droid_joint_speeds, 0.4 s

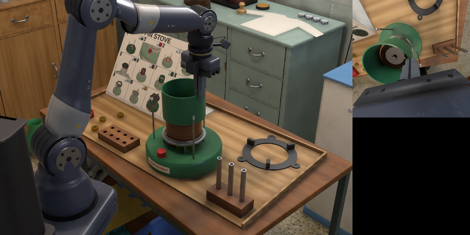R joints 36 26 78 0 77 -11, 427 -261 272, 0 1 -100, -42 -91 -1, 3. Torso joints 505. Base. Camera -803 -616 946, 81 28 -51, 32 -95 -2

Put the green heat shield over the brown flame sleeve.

[0.01, 0.10, 0.15, 0.03, -0.23, -0.02, 1.00, 0.000, 0.000, 0.000, 0.000]
